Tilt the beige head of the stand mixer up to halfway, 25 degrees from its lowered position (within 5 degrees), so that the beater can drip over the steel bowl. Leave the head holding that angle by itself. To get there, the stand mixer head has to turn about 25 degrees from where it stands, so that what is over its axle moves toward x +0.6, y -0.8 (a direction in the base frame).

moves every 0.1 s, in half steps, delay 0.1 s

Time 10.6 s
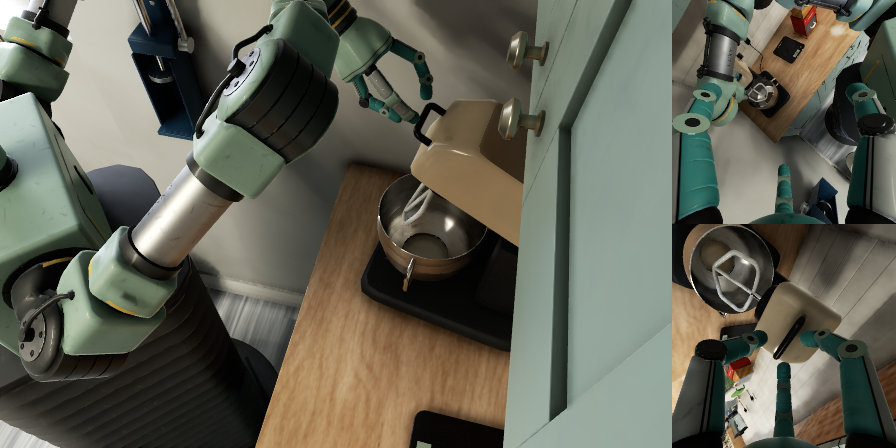C556 R522636395566568468562427472043t500470647i526515646m474515647e483586342 L438584405552573456433502426142t500582647i571459647m429459647e398596471

R388512553496500495500t500490500i509505500m491505500
R404518544498500494500t500485500i514508500m486508500e456510564
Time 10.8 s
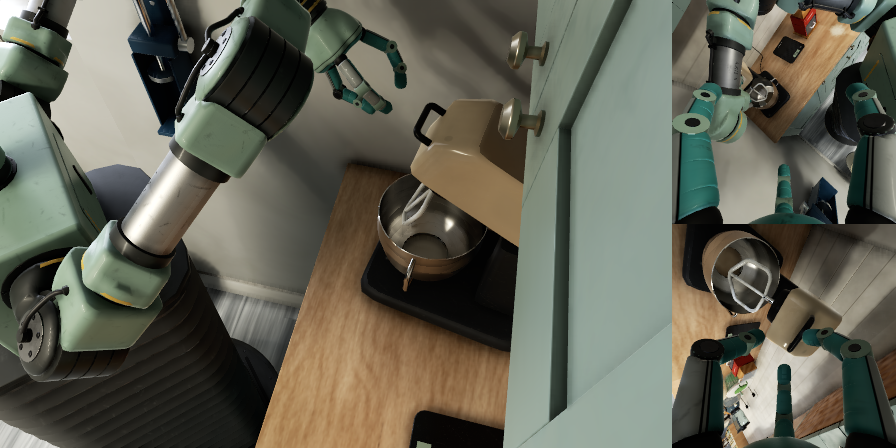C556 R512636400568566467560425473052t500465647i529517646m471517647e477584348 L437584405552573456433502426142t500582647i571459647m429459647e398596471

R433516527t500479500i519511500m481511500
Rt500475500i522513500m477513500
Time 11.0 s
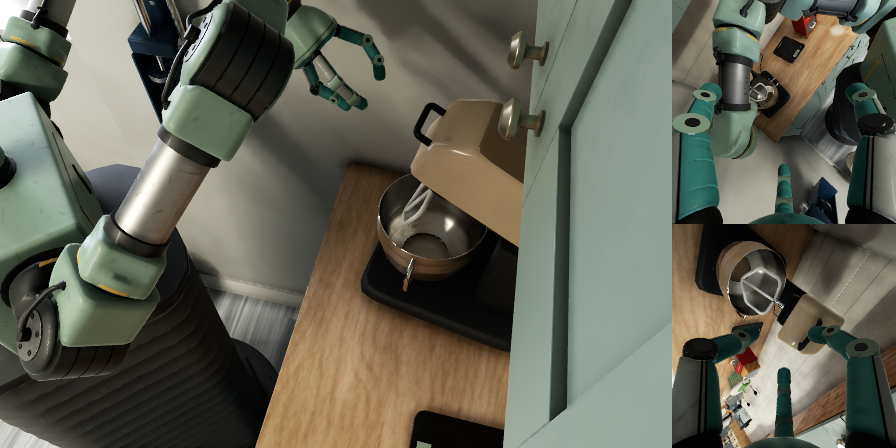C556 R504638404569565467559424473070t500456647i537521647m463521647e473584354 L437584405552573456433502425142t500582647i571459647m429459647e398596471

Rt500480500i518511500m482510500
hold
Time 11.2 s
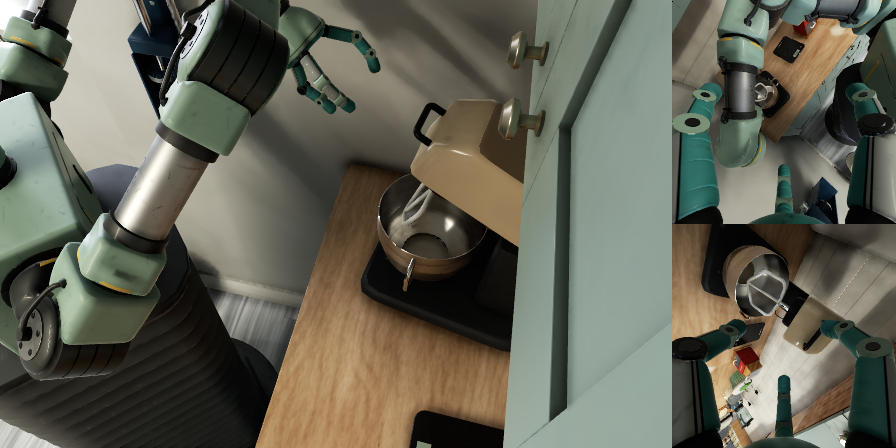C556 R501639405569564467559423473101t500440647i550529647m449529647e471585356 L437584405552573456433502426142t500582647i571459647m429459647e398596471

R499498496
hold
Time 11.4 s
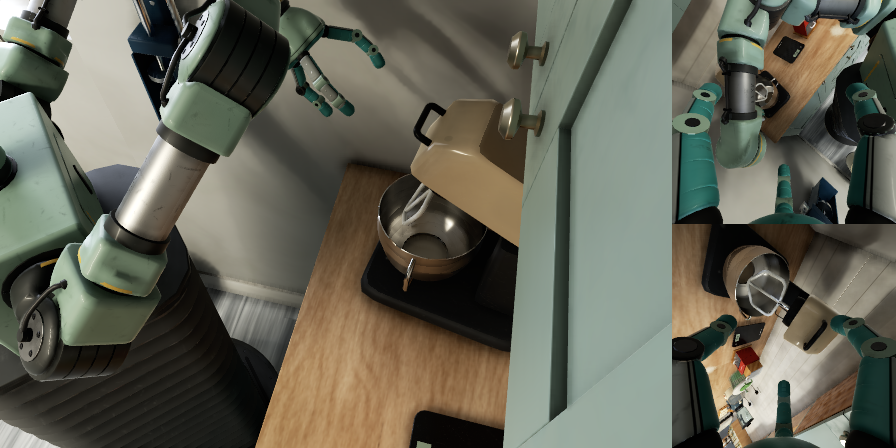C556 R501639405569564467559424473116t500433647i557533647m443533647e471585356 L438584405552573456433502426142t500582647i571459647m429459647e398596471

Ri501500500
hold
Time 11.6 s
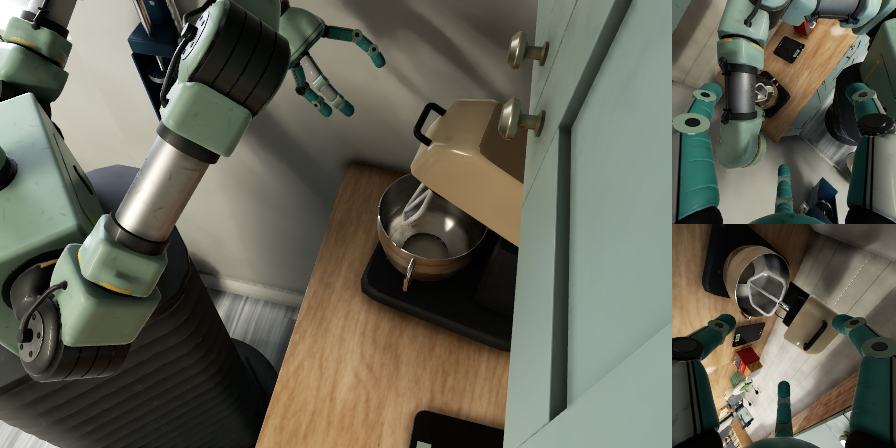C556 R501639405569565467559424473117t500433647i558534647m443533647e471585356 L437584405552573456433502426142t500582647i571459647m429459647e398596471

hold
R499496496
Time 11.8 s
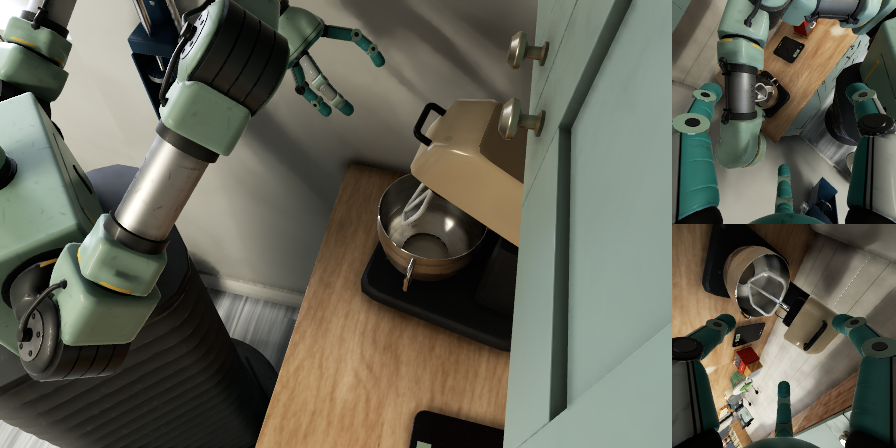C556 R501639405569564467559424473118t500433647i558534647m443533647e471585356 L437584405552573456433502425142t500582647i571459647m429459647e398596471

hold
hold
hold
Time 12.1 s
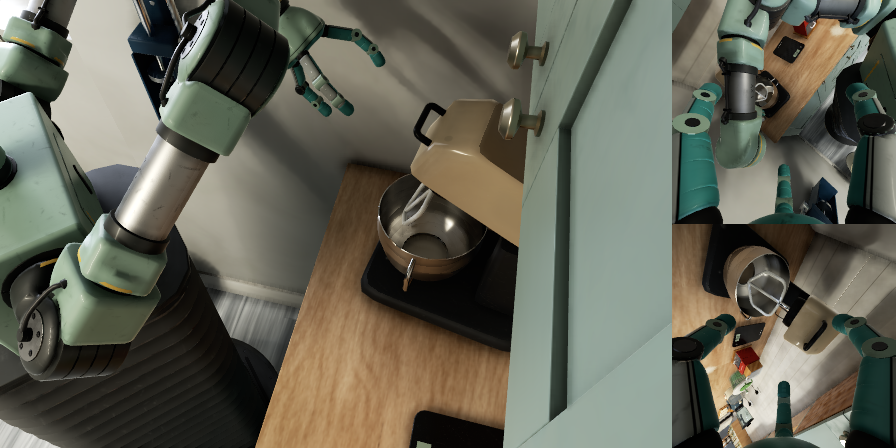C556 R501639405569565467559424473118t500433647i558534647m443533647e471585356 L437584405552573456433502426142t500582647i571459647m429459647e398596471

hold
hold
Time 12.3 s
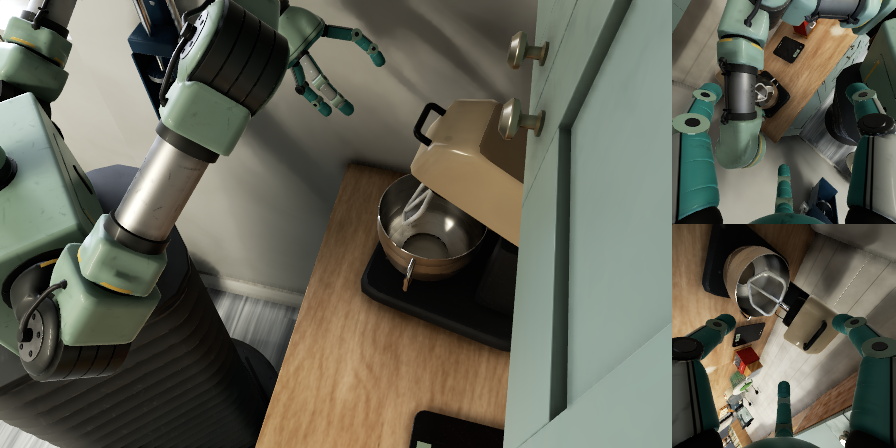C556 R501639405569565467559424473118t500433647i558534647m443533647e471585356 L437584405552573456433502426142t500582647i571459647m429459647e398596471

hold
hold
